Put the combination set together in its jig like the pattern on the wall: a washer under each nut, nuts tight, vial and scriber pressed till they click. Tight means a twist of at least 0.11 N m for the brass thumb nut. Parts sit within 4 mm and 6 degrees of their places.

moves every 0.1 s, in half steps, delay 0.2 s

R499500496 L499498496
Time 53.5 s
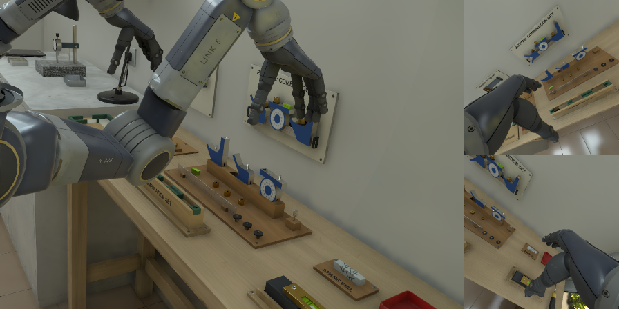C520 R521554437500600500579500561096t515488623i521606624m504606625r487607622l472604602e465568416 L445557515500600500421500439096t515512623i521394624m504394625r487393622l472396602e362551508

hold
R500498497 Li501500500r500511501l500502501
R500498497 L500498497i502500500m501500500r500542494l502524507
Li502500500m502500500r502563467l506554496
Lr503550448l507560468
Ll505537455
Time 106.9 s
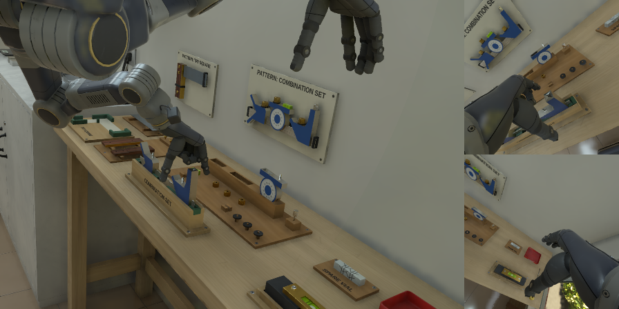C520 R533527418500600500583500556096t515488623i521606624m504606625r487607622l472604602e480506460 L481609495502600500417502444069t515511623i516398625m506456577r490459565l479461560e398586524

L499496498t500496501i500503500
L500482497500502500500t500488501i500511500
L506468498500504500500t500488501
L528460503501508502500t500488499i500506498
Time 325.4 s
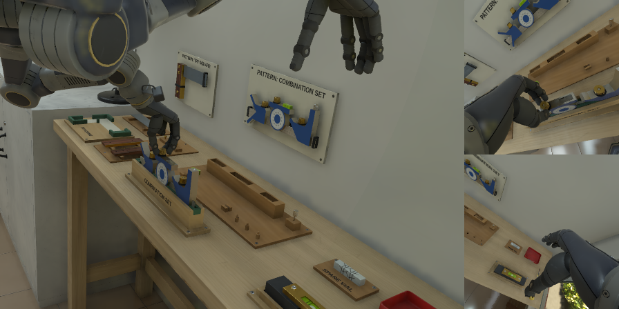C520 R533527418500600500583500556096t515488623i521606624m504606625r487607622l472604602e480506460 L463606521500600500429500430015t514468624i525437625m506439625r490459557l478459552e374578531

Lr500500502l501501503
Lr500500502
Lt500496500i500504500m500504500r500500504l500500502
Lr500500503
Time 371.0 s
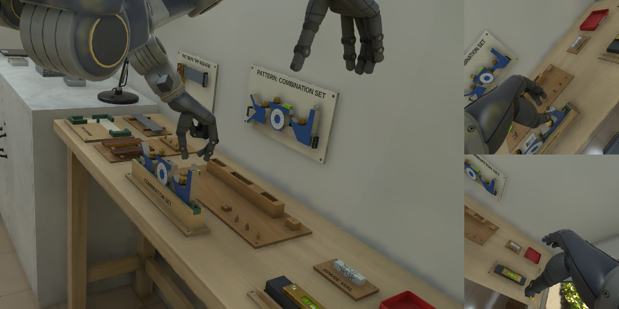C520 R533527418500600500583500556096t515488623i521606624m504606625r487607622l472604602e480506460 L485594488502600498403501475030t515479626i523424628m507446618r490460566l478461560e426505544

Li496494498m501501489
Li498498499m501501494
Lm500500495
Lm500499497e493516511
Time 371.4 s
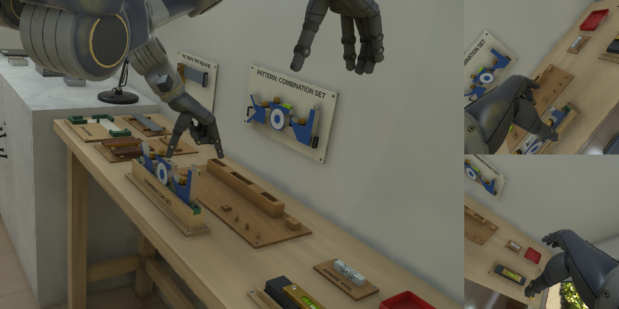C520 R533527418500600500583500556096t515488623i521606624m504606625r487607622l472604602e480506460 L485594488502600498403501475070t515511623i516395624m506457579r490460566l478461560e426505544

Le484548524
Le476574530
Le474586524
Re502504499 Le471588519
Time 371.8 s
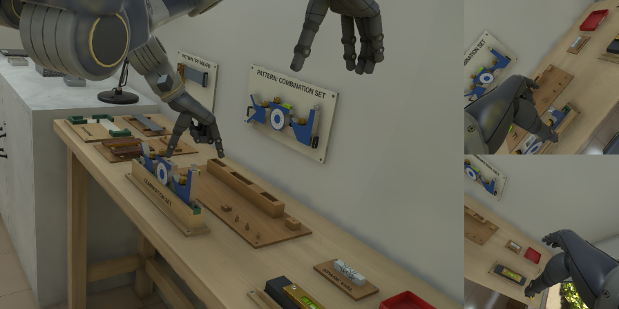C520 R533527418500600500583500556096t515488623i521606624m504606625r487607622l472604602e480505460 L485594488502600498403501475072t515512623i515394624m506456574r490460566l478461560e425509546

Le473592512
Le474588506
Le473592499
Le474592490
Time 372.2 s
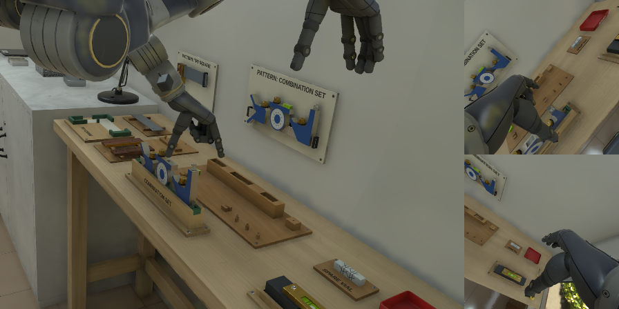C520 R533527418500600500583500556096t515488623i521606624m504606625r487607622l472604602e480506460 L485594488502600497403501475072t515512623i515394624m506456574r490460566l478461560e419528550

Le476588484
Le475588476
Le476588471
Le479584463
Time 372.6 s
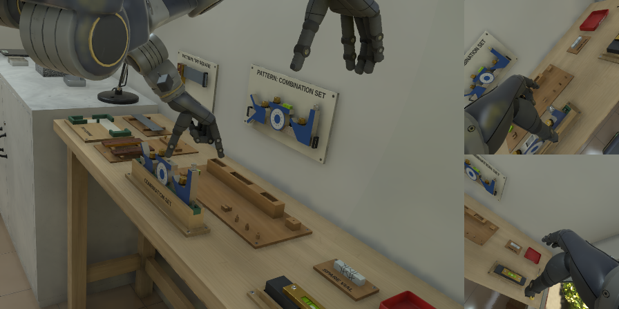C520 R533527418500600500583500556096t515488623i521606624m504606625r487607622l472604602e480506460 L485594488502600497403501475072t515512623i515394624m506456574r490460566l478461560e414548548

L499498498e480580457
Le483574452
Le484570446
Le486566442
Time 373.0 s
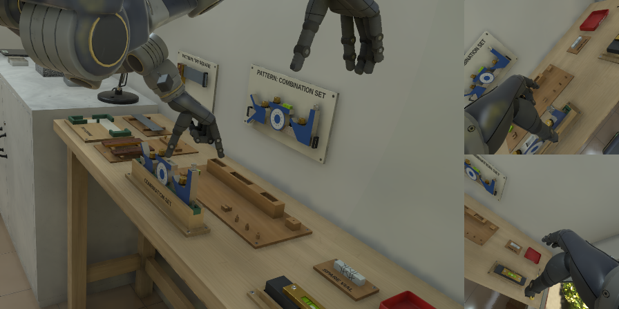C520 R533527418500600500583500556096t515488623i521606624m504606625r487607622l472604602e480506460 L485594489502600497403501475072t515512623i515394624m506456574r490460566l478461560e409567540

Le487560438
Le489554436
Le492548437
Le495542437
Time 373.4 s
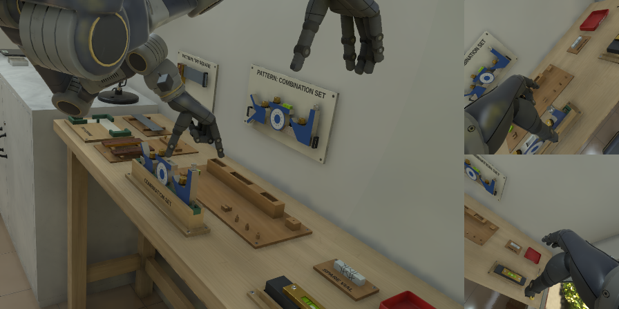C520 R533527418500600500583500556096t515488623i521606624m504606625r487607622l472604602e480506460 L485594489502600497403501475072t515512623i515394624m506456574r490460566l478461560e406581527

Le495536437
Le494530440
Le498526444
L498502507500502500500t500487502i500513502e492518460
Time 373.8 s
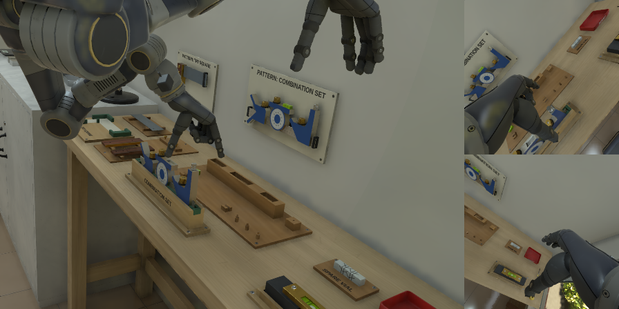C520 R533527418500600500583500556096t515488623i521606624m504606625r487607622l472604602e480506460 L485594488502600497403501475072t515512623i515394624m506456574r490460566l478461560e404590513

L498506523500508500500t500483502i500517502e485510482
L497510544502516499500t500486501i500515501e476506496
L495516566502524499500t500490500i500511500
L496520583500530500500t500491500i500511500
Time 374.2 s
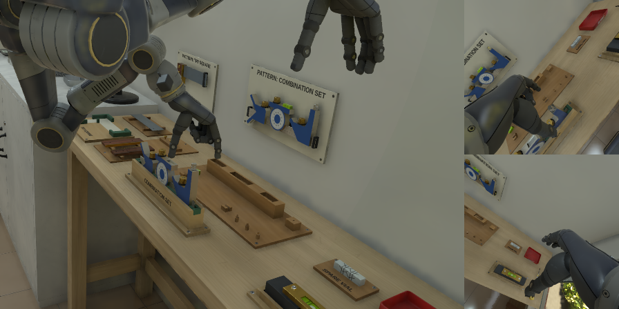C520 R533527418500600500583500556096t515488623i521606624m504606625r487607622l472604602e480506460 L485595491502600497402501478055t515501625i515406626m506456574r490460566l478461560e402594505

L496524592500534500500t500489500i500511500
L495526595502536499500t500490500i500510500
L497528593502536499500t500491500i500505500
L496530592503536500500t500500499i500504499
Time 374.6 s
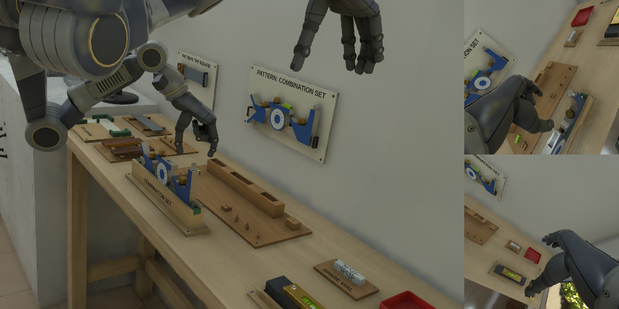C520 R533527418500600500583500556096t515488623i521606624m504606625r487607622l472604602e480506460 L485599508501600497400501499035t515488625i515421626m506456574r490460566l478461560e397595507

L496534592503536500500t501495499i501509499m500500498r500500498l500499498
L497536591502538499500t500500499i500501500m501500500r499500500l501500500
L496538589502538499500t500495500i500503500l501500500
L497540588503538500500t500499500i499497500m500500501l500500501
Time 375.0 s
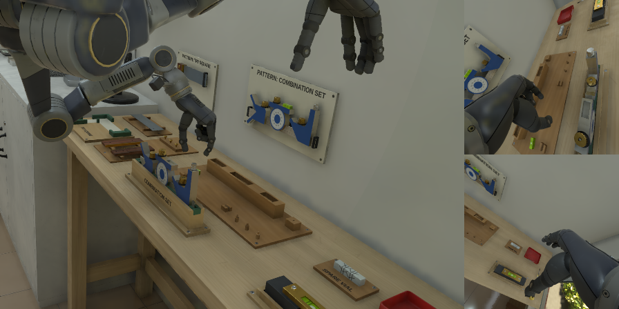C520 R533527418500600500583500556096t515488623i521606624m504606625r487607622l472604602e480506460 L484606528500600498403501526024t515482624i516428625m506456574r490460565l478461559e396591515

L496542586503538500500r500500501
L496542583503536500500
L497540578503532500500
L497534559502526499500
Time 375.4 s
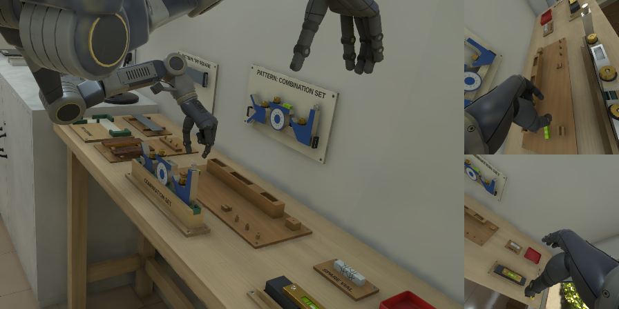C520 R533527418500600500583500556096t515488623i521606624m504606625r487607622l472604602e480506460 L484615548500600499415501552021t515479624i515428625m506456574r490460566l478461560e400583527

L495526535502516499500
L496516514
L498506501502502499500
L499500498
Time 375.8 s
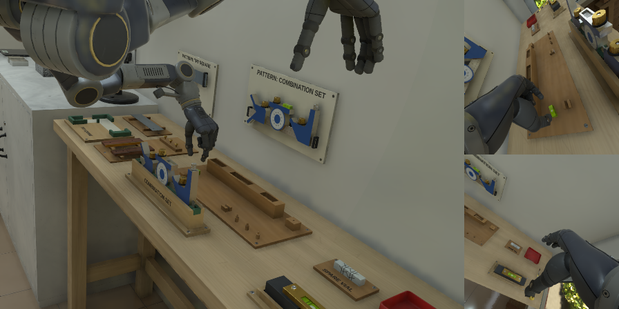C520 R533527418500600500583500556096t515488623i521606624m504606625r487607622l472604602e480506460 L484623562500600499426501568022t515479624i515428625m506456574r490460566l478461560e407574535

hold
hold
L499510498
L500520497501500502500
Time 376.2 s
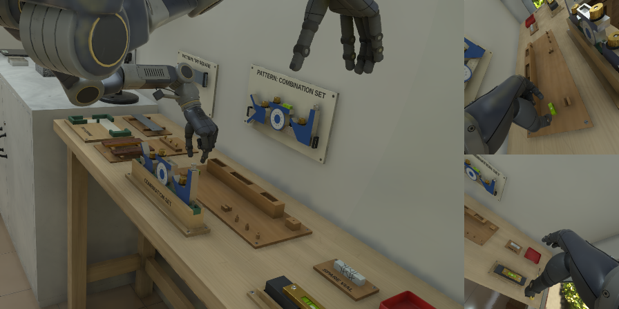C520 R533527418500600500583500556096t515488623i521606624m504606625r487607622l472604602e480506460 L484624562501600500427501568022t515479624i515428625m506456574r490460566l478461560e408573535

L500530497
L500534497
L499530496
L500520497
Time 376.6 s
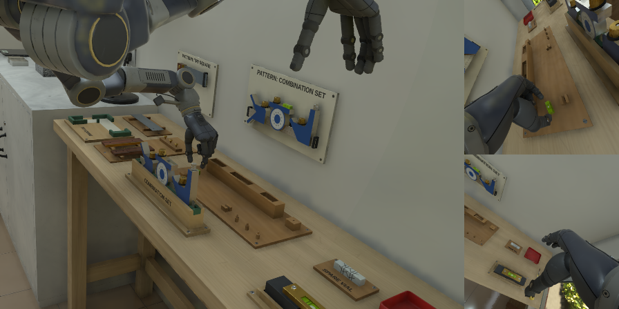C520 R533527418500600500583500556096t515488623i521606624m504606625r487607622l472604602e480506460 L484629563500600500427500568022t515479624i515428625m506456574r490460566l478461560e409574534

L499510498
hold
hold
hold
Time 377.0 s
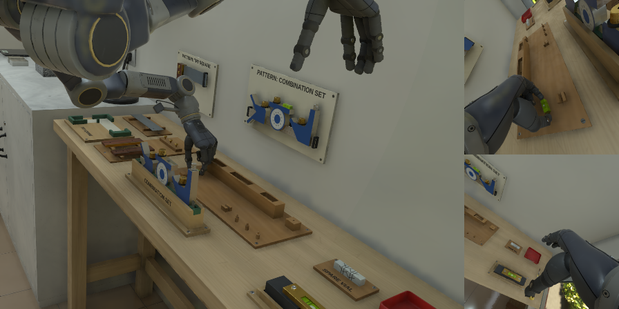C520 R533527418500600500583500556096t515488623i521606624m504606625r487607622l472604602e480506460 L484633562500600500427500568022t515479624i515428625m506456574r490460566l478461560e410574534

hold
Lt500496500i500504500
hold
Lt500496500i500504500
Lt500497500i500504500
Lt500497500i500504500
Lt500501500i500501500
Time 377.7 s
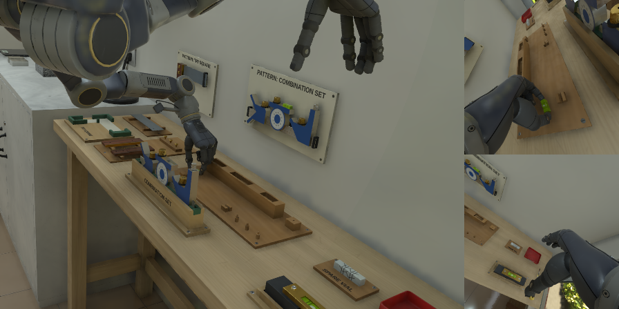C520 R533527418500600500583500556096t515488623i521606624m504606625r487607622l472604602e480506460 L484633562500600500427500568016t515475624i515431625m506456574r490460566l478461560e410574534

Lt500496499i501504499m500500499r500500499l501500499
Lt500491498i501509498m500500497r500500497l501500497
Lt501489497i501510497
Lt501490498m500500497r500500497l501500497
L497490497t501489498i501510498m500500497r500500497e495494507
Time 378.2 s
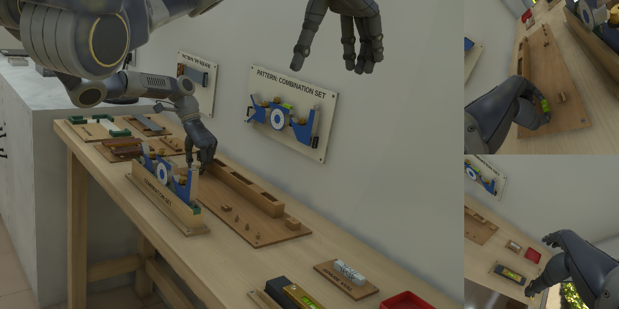C520 R533527418500600500583500556096t515488623i521606624m504606625r487607622l472604602e480506460 L484633562500600500427500568014t515474624i515433625m506456572r490460564l479461558e410574534

L497478497i501510498m500500497l501500498
L496462493m500500497r500500497l500500498
L496446483500502500500
L493430470500504500500i502511497m500500497r500499497l500500498
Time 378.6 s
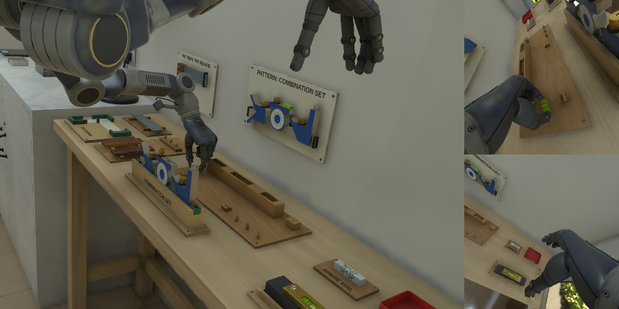C520 R533527418500600500583500556096t515488623i521606624m504606625r487607622l472604602e480506460 L484630562500600500427500568014t515473624i515433625m506456568r490460561l479461555e409574535

L488414458500508500500
L485406447500510500500m500500497r500499498l500499498
L486406442498512501500
L482420432498512501500
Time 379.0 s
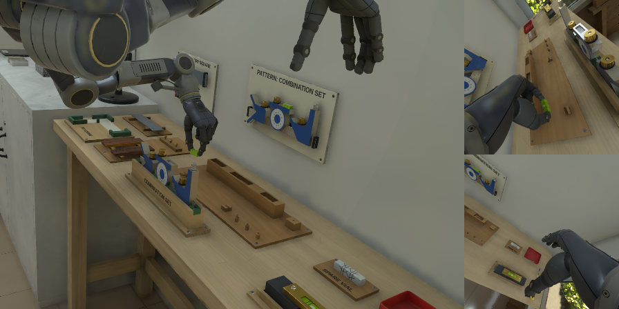C520 R533527418500600500583500556096t515488623i521606624m504606625r487607622l472604602e480506460 L482614555500600501430500571014t515473624i516433625m507456565r490459558l479461553e404575534

L478442417500510500500m500499499r500499499l500499499e485514489
L475468401500510500500e481526477
L473488395498510501500e482534466
L473504395498510501500r499498499l500499500e484536459
